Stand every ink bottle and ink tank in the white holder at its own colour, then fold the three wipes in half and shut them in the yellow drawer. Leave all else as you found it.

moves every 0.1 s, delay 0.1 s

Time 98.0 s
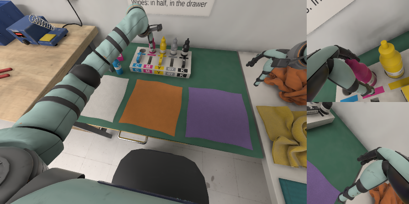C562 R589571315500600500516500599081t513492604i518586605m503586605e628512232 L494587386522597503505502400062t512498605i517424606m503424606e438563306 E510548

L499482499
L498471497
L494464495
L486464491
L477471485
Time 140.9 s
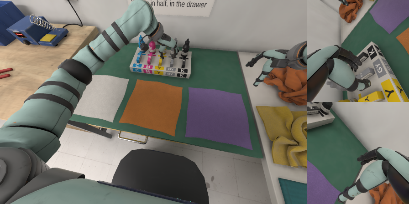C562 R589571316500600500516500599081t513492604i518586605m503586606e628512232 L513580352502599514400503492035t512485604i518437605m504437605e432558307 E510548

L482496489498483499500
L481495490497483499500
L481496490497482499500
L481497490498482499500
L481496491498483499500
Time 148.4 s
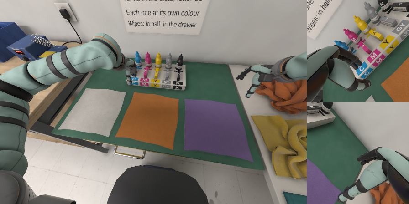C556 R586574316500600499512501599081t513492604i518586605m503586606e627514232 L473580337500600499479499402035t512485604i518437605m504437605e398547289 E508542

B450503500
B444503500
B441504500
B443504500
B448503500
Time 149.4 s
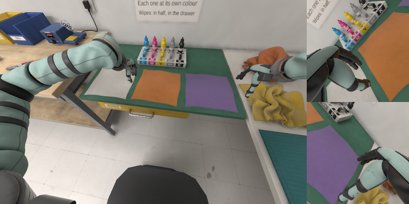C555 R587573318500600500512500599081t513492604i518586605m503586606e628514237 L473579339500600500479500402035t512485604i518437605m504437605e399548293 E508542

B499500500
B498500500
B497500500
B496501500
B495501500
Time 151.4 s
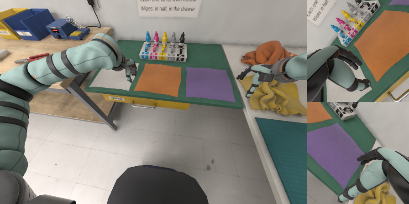C556 R586573316500600500512500599081t513492604i518586605m503586606e628514234 L473580338500600500479499402035t512485604i518437605m504437605e398547291 E508542

B490501500
B490501500
B491501500
B492500500
B492500500
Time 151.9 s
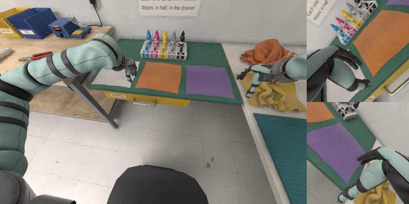C556 R586573316500600500512500599081t513492604i518586605m503586606e628514234 L473580338500600500479500402035t512485604i518437605m504437605e398547291 E508542

B492500500
B493501500
B494501500
B495500500
B496500500
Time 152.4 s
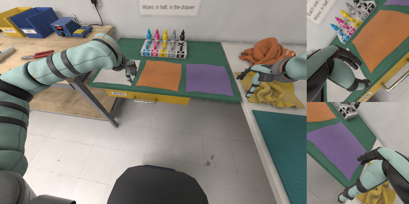C556 R586573317500600500512500599081t513492604i518586605m503586606e628514235 L473580338500600500479500402035t512485604i518437605m504437605e398547291 E508542

B496500500
hold
B498500500
hold
hold
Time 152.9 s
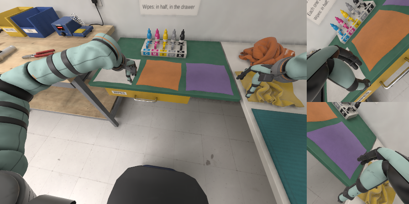C556 R586573317500600500512500599081t513492604i518586605m503586606e628514234 L473580338500600500479500402035t512485604i518437605m504437605e398547291 E508542

hold
hold
hold
hold
hold
hold
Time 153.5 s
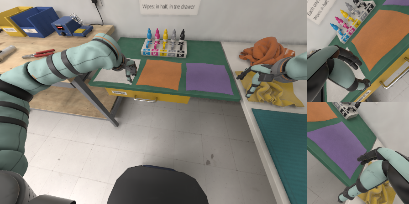C556 R586573316500600500512500599081t513492604i518586605m503586606e628514234 L473580338500600500479500402035t512485604i518437605m504437605e398547291 E508542

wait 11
E508499
E529496
E558491
E590486
E617482
E638479
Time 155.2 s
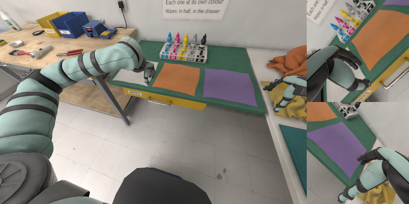C554 R599574302500600500527500596081t513492604i518586605m503586606e628515215 L490580341500600500465500406035t512485604i518437605m504437605e409548305 E517541

E649477
E651477
E642478
E624481
E598485
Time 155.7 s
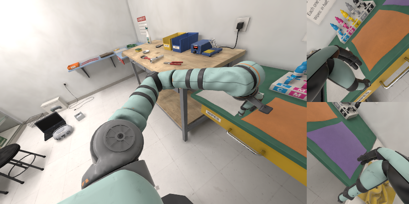C538 R623581202500600500590500544081t513492604i518586605m503586606e577521123 L579587309499600500407500464035t512485604i518437605m504437605e499555346 E565533

E565490
hold
hold
hold
hold
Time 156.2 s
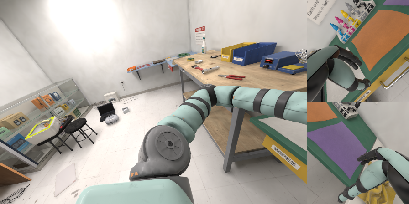C529 R606584159500600500600500509081t513492604i518586605m503586606e534525102 L604591275500600500400500500035t512485604i518437605m504437605e542558338 E586530

hold
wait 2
E493502
E474506
E444512
E412518
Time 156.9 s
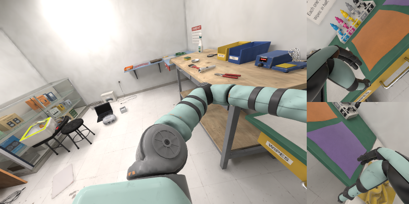C531 R610584166500600500599500515081t513492604i518586605m503586606e542524104 L601590281500600500400500494035t512485604i518437605m504437605e535558341 E582531

E384524
E363529
E351532
E349532
E359530
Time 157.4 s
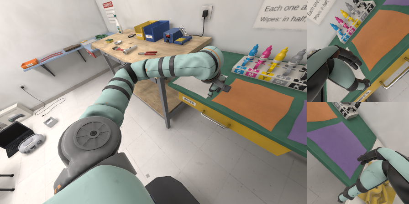C548 R623576251500600500567500575081t513492604i518586605m503586606e610517160 L542583333500600500427500432035t512485604i518437605m504437605e454550337 E543539

E379525
E407519
E441512
hold
hold
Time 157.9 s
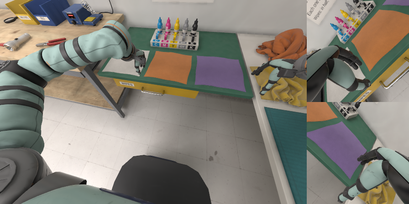C559 R593572311500600500520500598081t513492604i518586605m503586606e628513226 L482579341500600500472500404035t512485604i518437605m504437605e403546300 E512545

hold
hold
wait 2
L498500493503501497500t500498500i500501500m500501500
L497503488505502493500t500497500i500502500
L496506484507502490500t501492499i500505499m500502499
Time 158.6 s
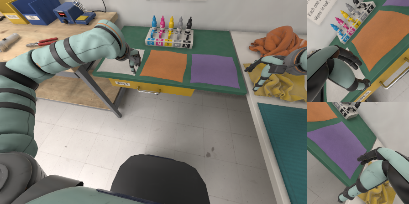C560 R590572315500600500516500599081t513492604i518586605m503586606e628513231 L477579339501600501475502403035t512485604i518437605m504437605e399547295 E510546

L495509482509503489500t500498500i500502500m500501500
L496511483510504488500t500494499i500504499m500503499
L497513485510504488500t500502501i500499501m500500501
L498515487509503488500i500499500
L498516489509503488500
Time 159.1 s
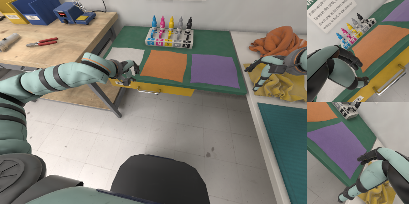C559 R590572315500600500516500599081t513492604i518586605m503586606e628513231 L476584332522596517472524407026t513479604i518441605m504440605e387555283 E510546

L499517491510504488500t500502500i500499500
L499518493510504488500
L500519496510504488500
L501521498510504488500
L501523500510503488500
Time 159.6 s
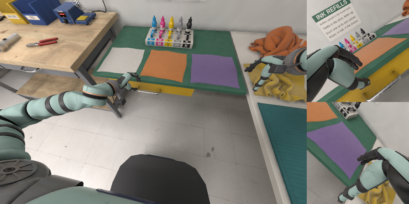C559 R590572315500600500516500599081t513492604i518586605m503586606e628513231 L477594328545584531473546415031t513482605i518439605m504439606e381569268 E510546

L502525501510503488500
L503527503510503488500
L504529505511503488500
L505531507511504488500
L505531507509504489500
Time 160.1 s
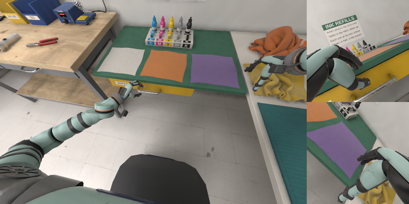C559 R590572315500600500516500599081t513492604i518586605m503586606e628513232 L479609330565564542481567428031t513483604i518439605m504439606e389594249 E510546

L504525505507502492500
L504516504505501494500
L502506502
hold
L500498499
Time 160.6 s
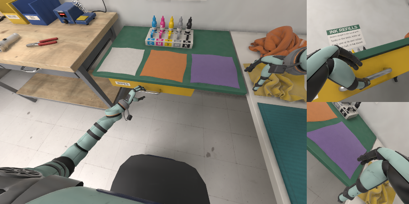C559 R590572315500600500516500599081t513492604i518586605m503586606e628513232 L481621333574549546488577437031t513483604i518439605m504439606e406610238 E510546

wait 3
L500497500
hold
L499498499
L499498499
hold
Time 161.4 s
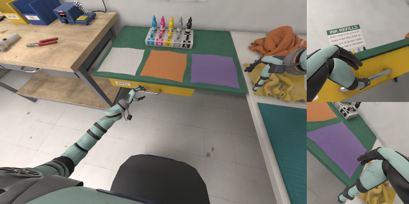C559 R590572315500600500516500599081t513492604i518586605m503586606e628513232 L481620334574549546488576437031t513483604i518439605m504439606e406610239 E510546

hold
L500500500
L500501502
L501501503
L501502504
L500503504
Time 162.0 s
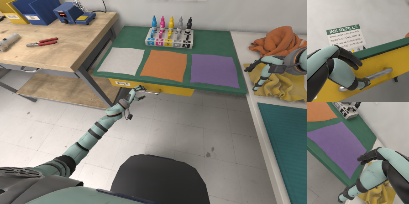C559 R590572315500600500516500599081t513492604i518586605m503586606e628513232 L482621335574549545488577437031t513483604i518439605m504439606e407611239 E510546

L500502503
L500502503
L500502503
L501502504
L501502504
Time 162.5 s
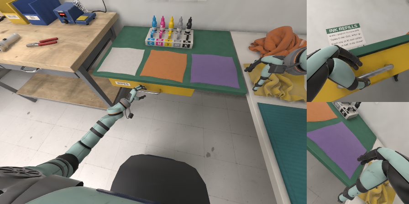C559 R590572315500600500516500599081t513492604i518586605m503586606e628513232 L482623337574549546488577437031t513483604i518439605m504439606e409611241 E510546

L500502503
L500502503
L501502503
L501502503
L500502504
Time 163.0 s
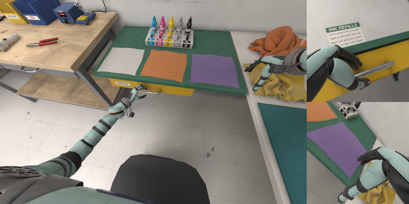C559 R590572315500600500516500599081t513492604i518586605m503586606e628513232 L482625339574549545488577437031t513483604i518439605m504439606e411612243 E510546

L500502504
L500501502
L500500501
hold
hold
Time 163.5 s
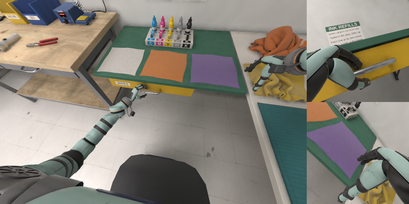C559 R590572315500600500516500599081t513492604i518586605m503586606e628513232 L483627341574549546488577437031t513483604i518439605m504439606e412612244 E510546

hold
Lt500495500i500505500m500506500
hold
Lt500495500i500505500m500506500
Lt500495500i500506500m500506499
Lt500496500i500505500m500506500
Lt500496500i500506500m500506500
